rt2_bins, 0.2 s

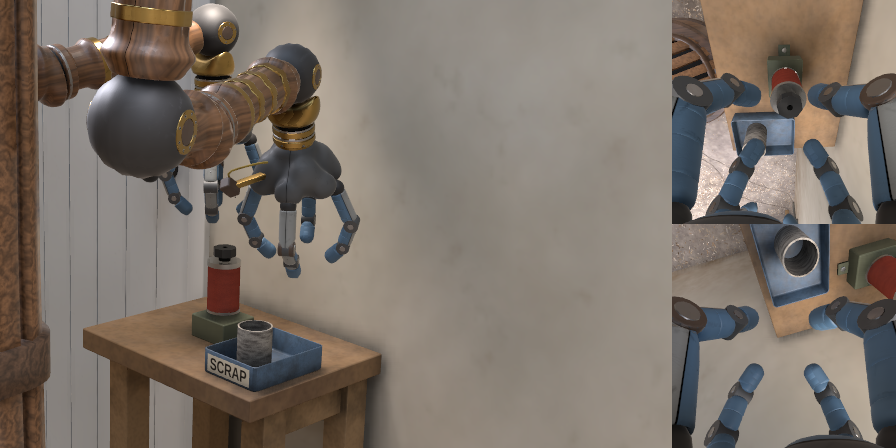R 511 -65 1008, 28 12 -95, 84 44 31, 74, tips 0 -47 179, 46 0 178, 0 46 179, -46 0 179. L 562 157 1027, 5 0 -100, 77 64 4, 70, tips 0 45 178, 45 1 178, 0 -45 179, -45 0 179. Camera -745 -1060 1450, 78 58 -24, 60 -79 5

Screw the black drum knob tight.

0 128 128 128 128 128 128 159 128 128 128 128 128 128 128 128 128 128 128 128 110 153 145 124 114 166 163 128 128 128 128 128 128 128 128 128 128 128 128
